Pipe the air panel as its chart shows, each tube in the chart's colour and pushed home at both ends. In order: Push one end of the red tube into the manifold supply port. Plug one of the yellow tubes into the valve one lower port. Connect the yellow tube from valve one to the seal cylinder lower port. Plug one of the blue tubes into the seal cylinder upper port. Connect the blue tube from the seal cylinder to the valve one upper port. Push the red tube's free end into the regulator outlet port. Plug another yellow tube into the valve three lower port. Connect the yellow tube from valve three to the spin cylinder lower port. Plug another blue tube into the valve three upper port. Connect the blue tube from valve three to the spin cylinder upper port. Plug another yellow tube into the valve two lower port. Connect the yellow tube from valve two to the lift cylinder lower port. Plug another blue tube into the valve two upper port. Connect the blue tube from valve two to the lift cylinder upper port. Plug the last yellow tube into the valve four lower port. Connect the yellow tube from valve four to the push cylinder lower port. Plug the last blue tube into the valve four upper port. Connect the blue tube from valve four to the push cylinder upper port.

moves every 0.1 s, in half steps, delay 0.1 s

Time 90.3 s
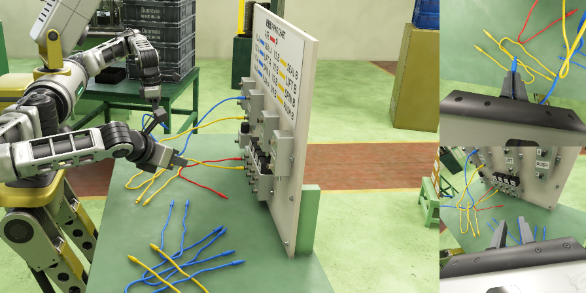C523 R484621502553552568579500439026e387600442 L452638622510599504508503400004e423584688

L553530456528510474500
L542576468523508474500
L565580473521508473500
L599558471522510470500
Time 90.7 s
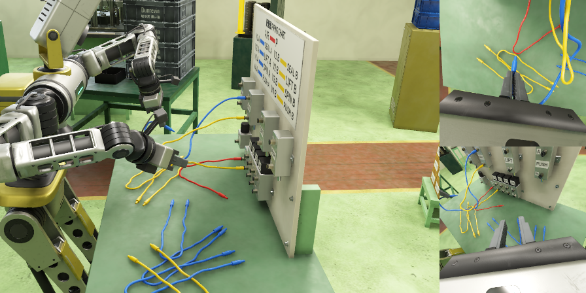C523 R484621502553552568579500439026e387600442 L461643613526594522504522403004e440579672

L618540469524510470500e551514420
L623532471525510469500e544512418
L625526474525510469500e538518419
L621526476523510472500e531524427
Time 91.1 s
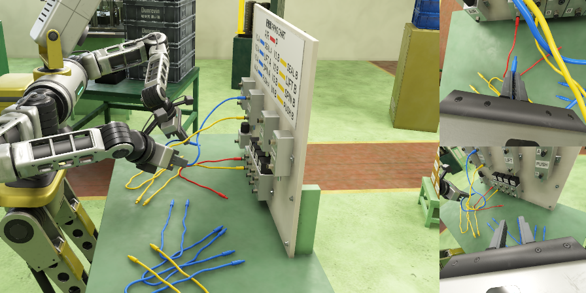C523 R484621502553552567579500439026e387600442 L485653607548580535504538408004e451583654

L607528484517508479500e522528442
L592530494511506486500e515530460
L575530501e510528474
L557526505
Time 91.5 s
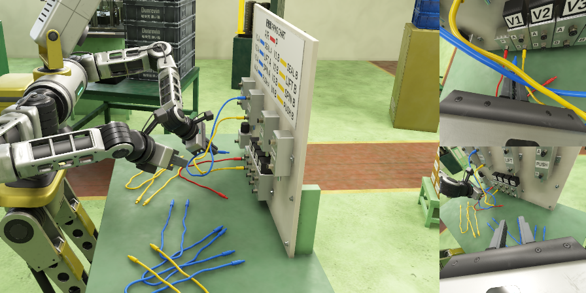C523 R484621502553552568579500439026e387600442 L508659603562566542506550413004e456589641

L530516504500500500500
L510504502
hold
hold
